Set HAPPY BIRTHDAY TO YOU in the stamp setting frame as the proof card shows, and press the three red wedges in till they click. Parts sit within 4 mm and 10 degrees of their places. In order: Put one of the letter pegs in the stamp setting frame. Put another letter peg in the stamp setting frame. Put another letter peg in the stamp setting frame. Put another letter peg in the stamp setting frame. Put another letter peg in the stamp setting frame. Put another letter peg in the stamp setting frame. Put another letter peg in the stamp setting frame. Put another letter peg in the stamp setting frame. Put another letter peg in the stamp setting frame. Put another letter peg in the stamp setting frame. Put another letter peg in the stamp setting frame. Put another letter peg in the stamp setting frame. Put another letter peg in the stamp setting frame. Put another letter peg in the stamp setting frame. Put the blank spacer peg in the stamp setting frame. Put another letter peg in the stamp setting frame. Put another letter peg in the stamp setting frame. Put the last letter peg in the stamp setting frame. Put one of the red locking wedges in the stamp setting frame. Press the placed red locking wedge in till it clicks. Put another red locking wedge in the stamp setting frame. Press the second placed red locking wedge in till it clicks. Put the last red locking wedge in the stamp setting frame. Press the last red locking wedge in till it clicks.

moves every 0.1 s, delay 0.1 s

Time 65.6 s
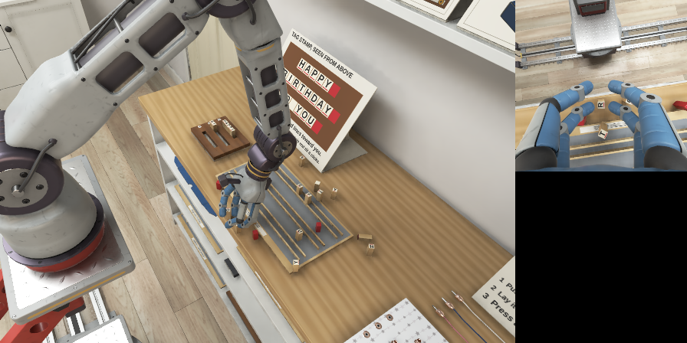C546 R481692395460590482460500592021t518481647i518518647m482519647r482481646e482546394

R500510500t500505500i500495500m500495500r500505500
R500504500t500505500i500495500
Rt500505500i500495500m500495500r500505500
R500499500t500505500i500495500m500495500r500505500
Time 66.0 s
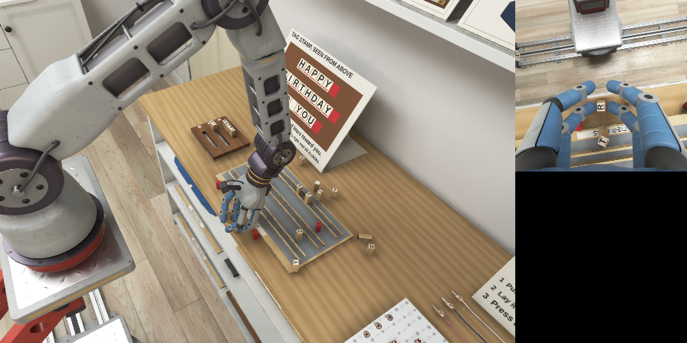C546 R481695395460590482460500592012t518486647i518514647m482515647r482485647e484548394

R500492500t500505500i500495500m500495500r500505500
R500483501t500505500i500494500m500499500r500500499
R499475503500499500500t500505500i500494500m500500499r500500499
R498472507500496500500t500501499i500498499m500496498r500504499
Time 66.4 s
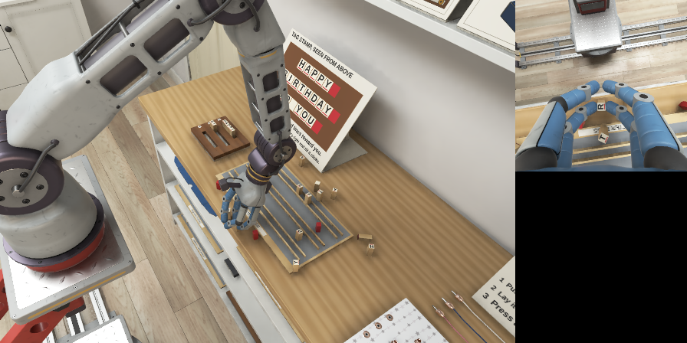C546 R481691395460590482460500592000t518492647i518508647m482513648r482486647e480543393

R496474519500490500500t500503498i500494497m500490497r500510498
R494480533500483501500t500508495i500488493m500484494r500516494
R491488548499476501500t500512494i500482490m500478490r500522490
R489493557499471500500
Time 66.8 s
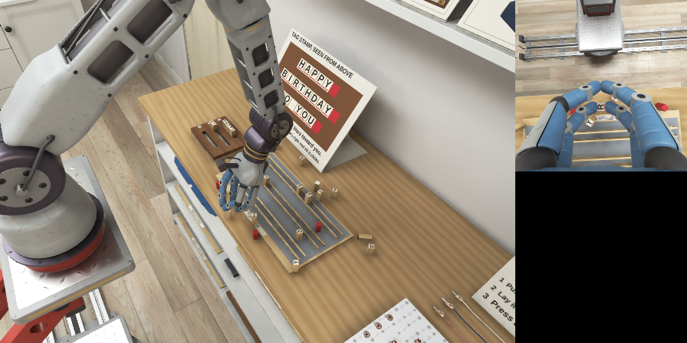C546 R479681405464590476444500583000t518494645i518505645m482512647r482488647e471538403

R488496561500469500500
R488497561500469500500r500521490
R488498562500469500500
R488499562500469500500
